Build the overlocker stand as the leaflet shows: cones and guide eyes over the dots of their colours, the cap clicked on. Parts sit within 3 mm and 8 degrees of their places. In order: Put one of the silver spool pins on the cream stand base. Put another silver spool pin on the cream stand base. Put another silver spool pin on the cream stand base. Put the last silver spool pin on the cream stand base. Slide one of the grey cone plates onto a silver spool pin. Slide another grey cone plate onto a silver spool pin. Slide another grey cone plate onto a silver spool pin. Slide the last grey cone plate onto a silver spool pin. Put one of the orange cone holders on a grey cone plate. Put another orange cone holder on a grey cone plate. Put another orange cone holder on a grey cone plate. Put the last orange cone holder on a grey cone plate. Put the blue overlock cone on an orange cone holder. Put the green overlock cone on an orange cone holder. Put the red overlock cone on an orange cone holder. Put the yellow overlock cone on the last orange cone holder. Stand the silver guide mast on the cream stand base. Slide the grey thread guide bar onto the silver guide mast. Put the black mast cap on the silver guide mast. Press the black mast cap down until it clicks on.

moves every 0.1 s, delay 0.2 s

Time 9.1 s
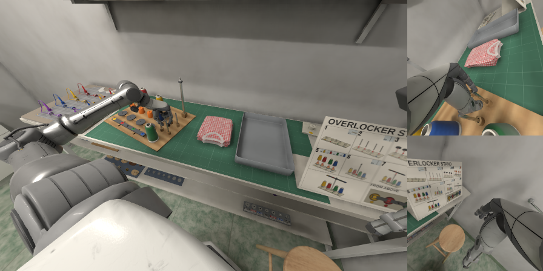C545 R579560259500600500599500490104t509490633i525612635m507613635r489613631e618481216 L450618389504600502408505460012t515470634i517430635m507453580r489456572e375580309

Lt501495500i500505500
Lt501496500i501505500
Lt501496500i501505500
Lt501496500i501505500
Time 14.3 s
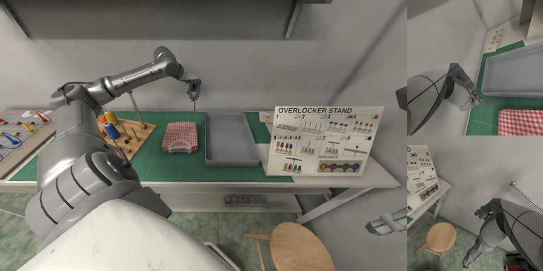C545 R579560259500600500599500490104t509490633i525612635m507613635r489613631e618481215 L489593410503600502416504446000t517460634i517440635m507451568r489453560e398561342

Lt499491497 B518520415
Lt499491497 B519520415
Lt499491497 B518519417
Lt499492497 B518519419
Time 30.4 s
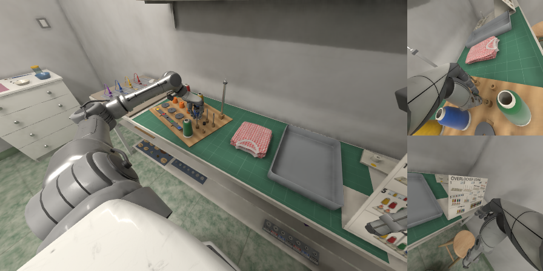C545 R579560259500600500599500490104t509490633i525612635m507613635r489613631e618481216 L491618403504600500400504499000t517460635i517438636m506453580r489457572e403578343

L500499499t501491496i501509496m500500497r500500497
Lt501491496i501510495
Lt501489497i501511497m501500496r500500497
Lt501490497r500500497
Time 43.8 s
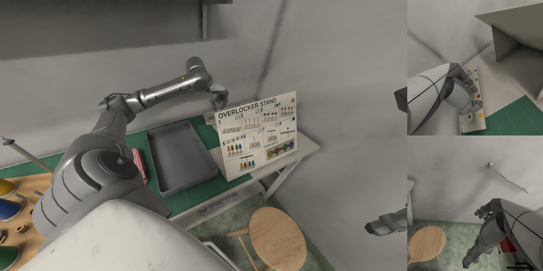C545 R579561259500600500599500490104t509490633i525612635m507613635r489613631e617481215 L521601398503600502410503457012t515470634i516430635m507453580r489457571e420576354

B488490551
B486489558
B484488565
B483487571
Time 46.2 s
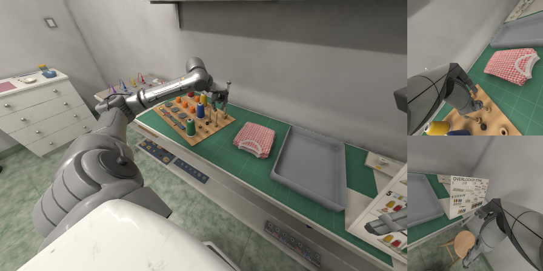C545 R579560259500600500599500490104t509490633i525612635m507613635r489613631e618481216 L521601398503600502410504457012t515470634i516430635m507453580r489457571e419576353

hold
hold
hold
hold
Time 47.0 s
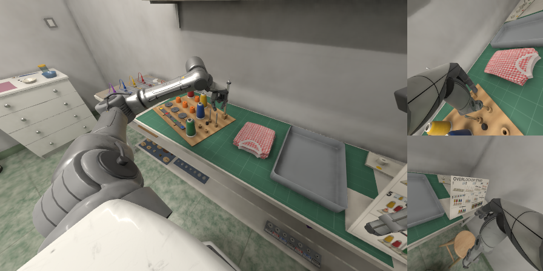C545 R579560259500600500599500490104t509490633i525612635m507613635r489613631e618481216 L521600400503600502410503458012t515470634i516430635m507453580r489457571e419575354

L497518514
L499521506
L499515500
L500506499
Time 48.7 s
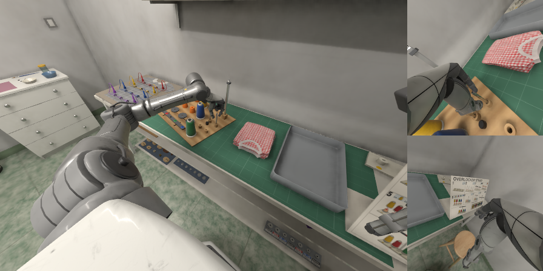C545 R579560259500600500599500490104t509490633i525612635m507613635r489613631e618481216 L519618406504600502408504460012t515470634i516430635m507453580r489457571e420584351

Lt500496500i500502500
Lt501494500i501504500
hold
Lt501495500i500504500
Lt501496500i500504500
Lt501496500i500504500
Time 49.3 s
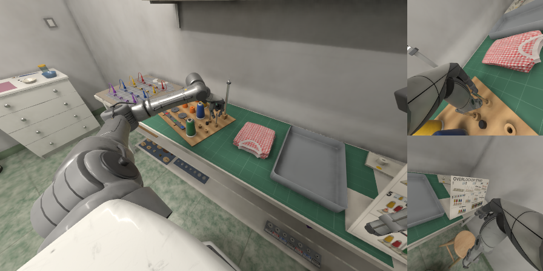C545 R579560259500600500599500490104t509490633i525612635m507613635r489613631e618481216 L519618406504600502408504460005t516464634i517434635m507453580r489457571e420584351

Lt501496500i501504500
Lt501496500i501504500
Lt500499500i500501500
Lt500496498i500504498m500500499r500500499
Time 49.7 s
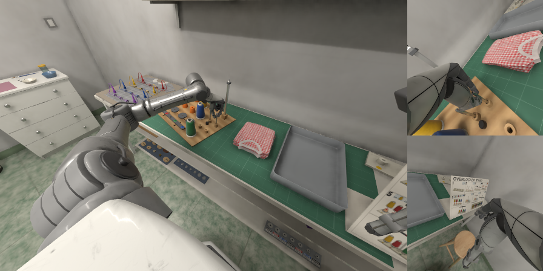C545 R579560259500600500599500490104t509490633i525612635m507613635r489613631e618481216 L519618406504600502408504460000t517460634i517438636m507453580r489457571e420584351

Lt501492497i501508497m500500496r500500497
Lt501492497
Lt500492498m500500497r500500497
Lt500492498m500500497r500500497
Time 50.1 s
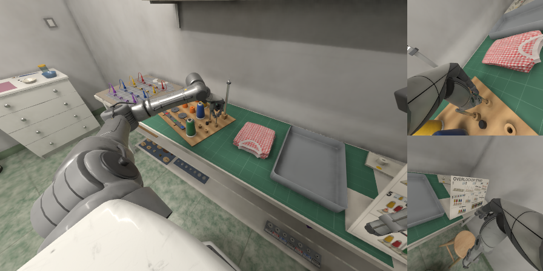C545 R579560259500600500599500490104t509490633i525612635m507613635r489613631e618481216 L519618406504600502408504460000t517459634i517439635m507453577r489457569e420584351

Lt500493498m500500497r500500497
Lt500493498m500500497r500499497
Lt500493498m500500497r500499497
hold
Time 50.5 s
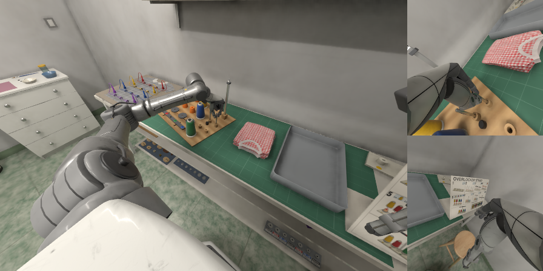C545 R579560259500600500599500490104t509490633i525612635m507613635r489613631e618481216 L519618406504600502408504460000t517459634i518439635m507452574r489456565e420584351

Lt501493498m500500497r500499497
hold
Lt501492498m500500497r500499498
hold
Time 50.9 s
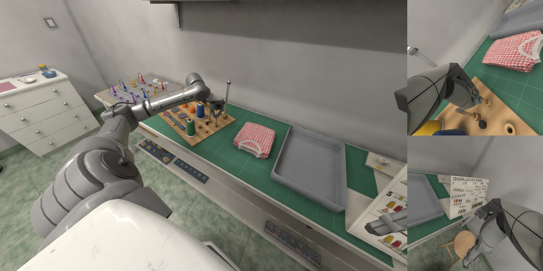C545 R579560259500600500599500490104t509490633i525612635m507613635r489613631e618481216 L519618406504600502408504460000t517459634i518439635m507452570r489455562e420584351

Lt501493498m500499498r500499499
L500494498
L500485498
L504474498
L511468497
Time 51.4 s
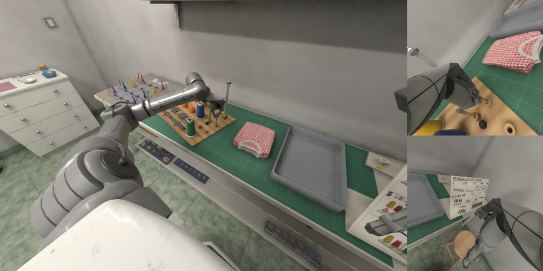C545 R579560259500600500599500490104t509490633i525612635m507613635r489613631e618481216 L519616406504600502408504460000t517459634i518439635m507451568r489454561e420583352

L522466495
L536466493
L547468492
L552472491
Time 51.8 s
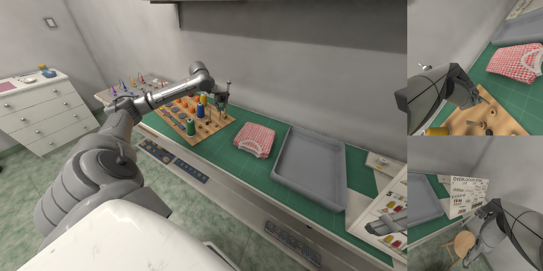C545 R579560259500600500599500490104t509490633i525612635m507613635r489613631e618481216 L528603405504600502408504460000t517459634i518439635m507451568r489454561e428578356

L550475490
L546478490501500499500
L537487492
L525498494
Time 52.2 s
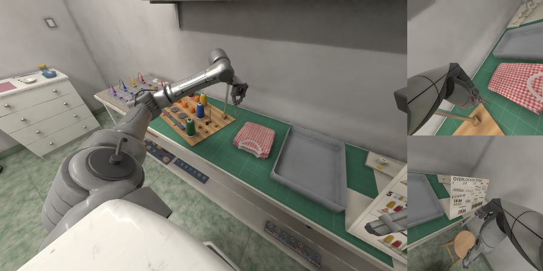C545 R579561259500600500599500490104t509490633i525612635m507613635r489613631e617480216 L549593401504600502408504460000t517459634i518439635m507451568r489454561e447576362

L514503497
hold
hold
L499499498
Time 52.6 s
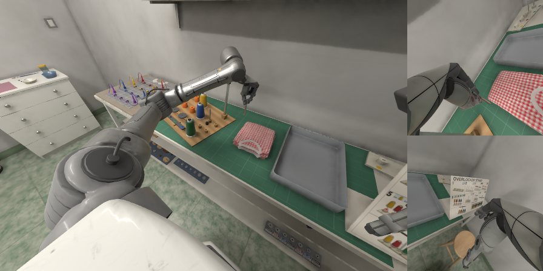C545 R579560259500600500599500490104t509490633i525612635m507613635r489613631e617480216 L556593400504600502408504460000t517459634i518439635m507451568r489454561e453576363

hold
B501500497
B503501490
B507503478
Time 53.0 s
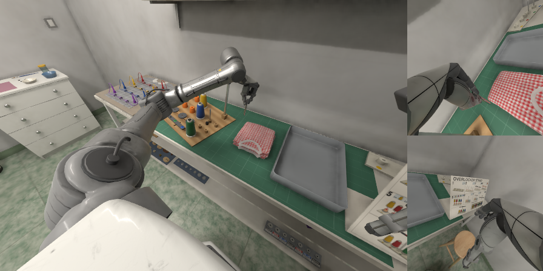C545 R579560259500600500599500490104t509490633i525612635m507613635r489613631e618481216 L556593400504600502409505460000t517459634i518439635m507451568r489454561e453576363

B510505466
B514506454
B517507444
B520508436
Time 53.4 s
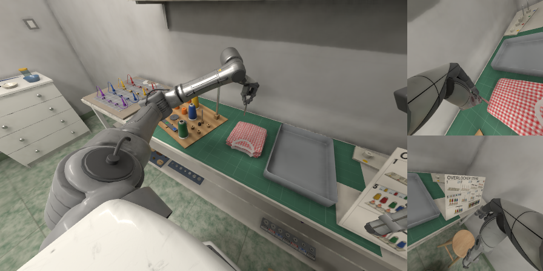C545 R579560259500600500599500490104t509490633i525612635m507613635r489613631e618481216 L556593400504600502409505460000t517459634i518439635m507451568r489454561e454576363

B521508429
B523509424
B524509420
B525509419
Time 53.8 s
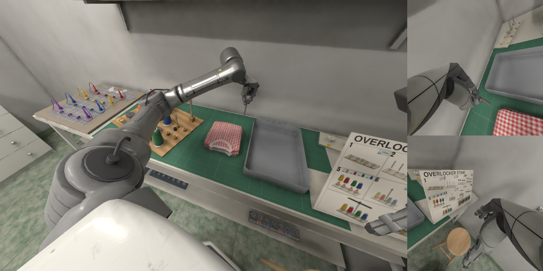C545 R579560259500600500599500490104t509490633i525612635m507613635r489613631e618481216 L556593400504600502408505460000t517459634i518439635m507451568r489454561e453576362

B524509419
B524509422
L500498498 B523509426
B521508432
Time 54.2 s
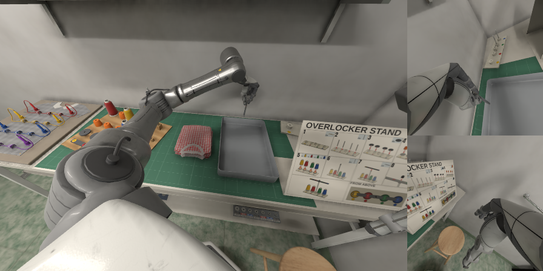C545 R579561259500600500599500490104t509490633i525612635m507613635r489613631e617481215 L556593400504600502408505460000t517459634i518439635m507451568r489454561e453576362

B518507439
B515506449
B512505460
B508504471
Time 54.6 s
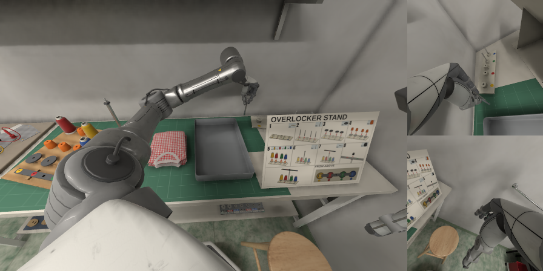C545 R579561259500600500599500490104t509490633i525612635m507613635r489613631e617480215 L556593400504600502408505460000t517459634i518439635m507451568r489454561e453576362

B505502482
hold
hold
hold
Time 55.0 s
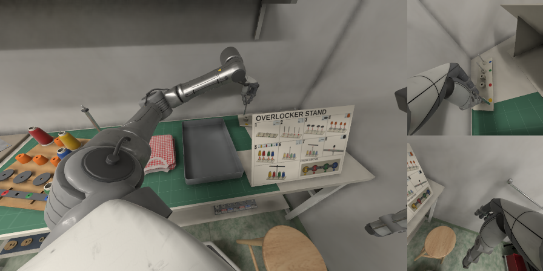C545 R579560259500600500599500490104t509490633i525612635m507613635r489613631e617480215 L556593400504600502409505460000t517459634i518439635m507451568r489454561e453576362

hold
hold
L503494501
L507490503
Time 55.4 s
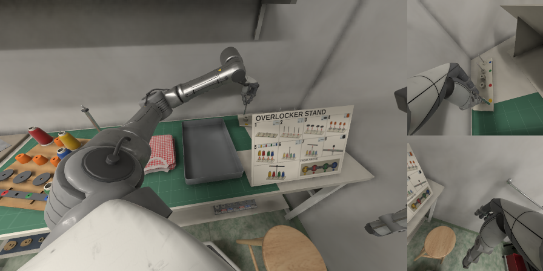C545 R579560259500600500599500490104t509490633i525612635m507613635r489613631e618481216 L556593400504600502409505460000t517459634i518439635m507451568r489454561e453576363

L515493507500499500500
L524501512500498500500
L532509517500497500500
L537515520500496500500
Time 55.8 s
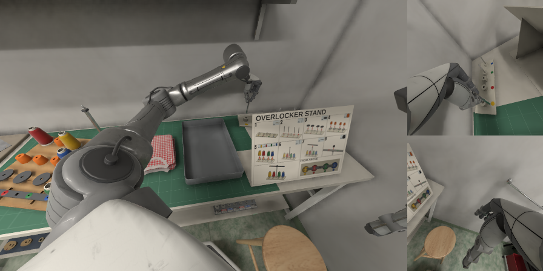C545 R579560259500600500599500490104t509490633i525612635m507613635r489613631e618481216 L560591403504600502409504459000t517459634i518439635m507451568r489454561e457575363

L540517522501495500500
L540519522501495500500
L536522519501496500500
L530523516502497500500
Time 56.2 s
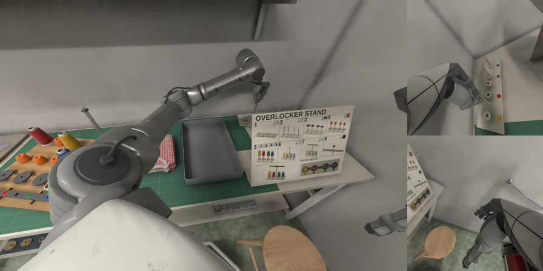C545 R579560259500600500599500490104t509490633i525612635m507613635r489613631e617480216 L578599413503600501412503453000t517459634i518439635m507451568r489454561e479574361

L519523510
L509521505501499499500t501492497m500500499
L502514502
L500506500
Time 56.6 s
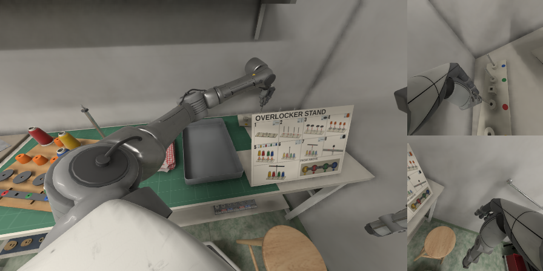C545 R579561259500600500599500490104t509490633i525612635m507613635r489613631e617480216 L586608418503600501413503451000t517459634i518439635m507451568r489454561e490575358

hold
hold
hold
hold
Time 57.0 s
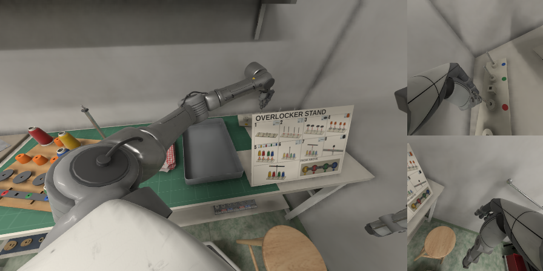C545 R579560259500600500599500490104t509490633i525612635m507613635r489613631e617480216 L587610419504600501413504451000t517459634i518439635m507451567r489454561e491576358

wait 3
L498498499
hold
L499499499
hold
hold
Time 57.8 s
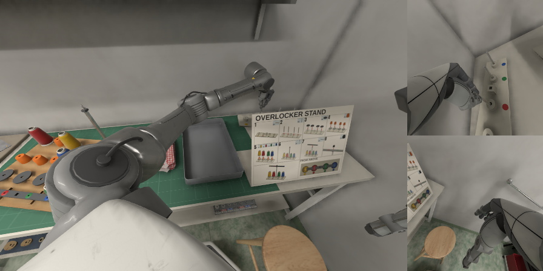C545 R579560259500600500599500490104t509490633i525612635m507613635r489613631e617480216 L587610419504600502413504451000t517459634i518439635m507451567r489454561e490576358

L500499498501500500500
L500500498502500499500
L499502498
L499504499
